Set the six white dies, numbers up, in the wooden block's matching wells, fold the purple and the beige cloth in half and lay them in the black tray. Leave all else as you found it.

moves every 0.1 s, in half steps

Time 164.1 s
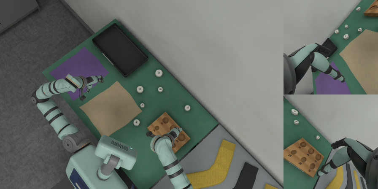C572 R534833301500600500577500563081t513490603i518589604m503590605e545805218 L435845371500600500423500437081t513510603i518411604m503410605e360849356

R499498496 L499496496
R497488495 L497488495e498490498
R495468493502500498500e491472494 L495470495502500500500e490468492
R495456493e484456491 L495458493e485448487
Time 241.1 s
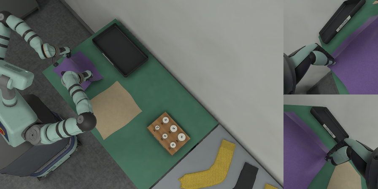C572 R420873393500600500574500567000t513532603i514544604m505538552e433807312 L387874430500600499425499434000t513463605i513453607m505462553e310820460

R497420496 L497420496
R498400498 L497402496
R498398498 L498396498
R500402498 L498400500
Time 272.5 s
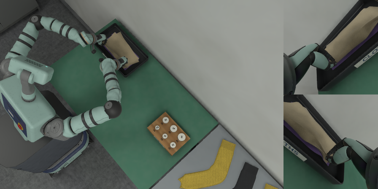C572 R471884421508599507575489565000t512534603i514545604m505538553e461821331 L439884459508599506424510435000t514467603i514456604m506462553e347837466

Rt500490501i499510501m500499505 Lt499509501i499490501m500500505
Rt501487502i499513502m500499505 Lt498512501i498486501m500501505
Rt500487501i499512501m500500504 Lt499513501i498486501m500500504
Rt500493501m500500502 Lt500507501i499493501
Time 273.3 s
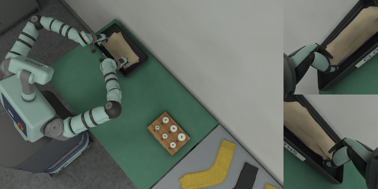C572 R472883421508599507575490565018t513518605i513561605m505537561e461821331 L439883459508599506424510435018t513482605i512439606m506464561e347837466

R513478485t500487500i500513500m500500502 L489478516t500513500i500487500
R513474485 L487474519500500502500
R514468487498500502500 L489468516497500505500
R512458489493500507500 L492458512493500507500
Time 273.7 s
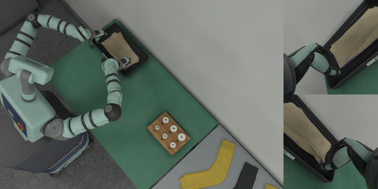C572 R475878418507600506575491565035t513507605i513572605m505536562e461819327 L436878463505600505424507435035t513493605i512428606m506464562e344834467

R509454492492500510500 L494454509493500507500
R505456495492500510500 L495456505494500509500
R501468496493500507500 L496468501493500507500
R500482498 L500482498
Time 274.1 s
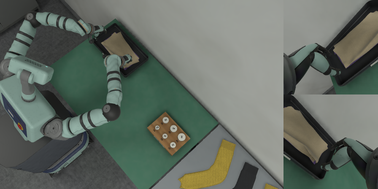C572 R476870417500600500576500566036t513506605i513572605m505537562e460816326 L436870464500600500424500435036t513494605i512428606m506464562e344830466

hold
hold
hold
R493488483 L481488496
R487476464 L462476493500498500500
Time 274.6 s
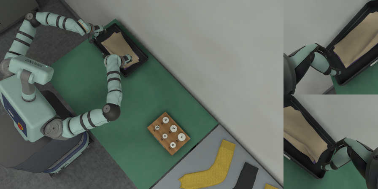C572 R476870416500600500576500565036t513506605i513572605m505537562e460815325 L434869464500600500424500435036t513494605i512428606m506464562e343829466

R479464447 L445464488
R475458438 L432458485
R475456436 L428458486
R477460437 L432460487
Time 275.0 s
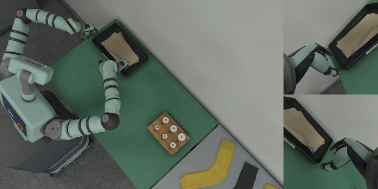C572 R471861403501600501576499566036t513506605i513572605m505537562e459811312 L421861461501600500424501435036t513494605i512428606m506464562e331824468

R482468451 L447470490
R488478468 L466478492
R495488485 L483488497
hold
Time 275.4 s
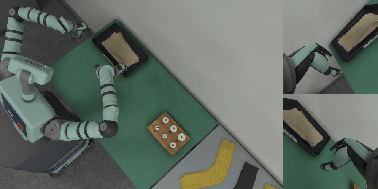C572 R469857396500600501576499565036t513506605i513572605m505537562e458809305 L413857460500600500424500434036t513494605i512428606m506464562e324822469

hold
hold
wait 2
R498496498
R496496499
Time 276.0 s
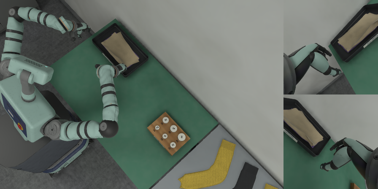C572 R469857396500600500576500565036t513506605i513572605m505537562e458809305 L413857460500600500424500434036t513494605i512428606m506464562e324822469

hold
hold
hold
hold
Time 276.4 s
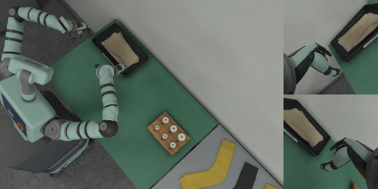C572 R468857396500600500576500565036t513506605i513572605m505537562e458809305 L413857460500600500424500434036t513494605i512428606m506464562e324822469

hold
hold
hold
hold
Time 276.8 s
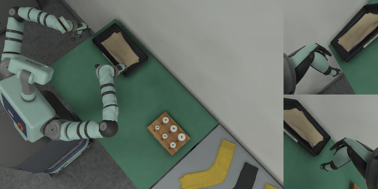C572 R468857396500600500576500565036t513506605i513572605m505537562e458809305 L413857460500600500424500434036t513494605i512428606m506464562e324822469

done
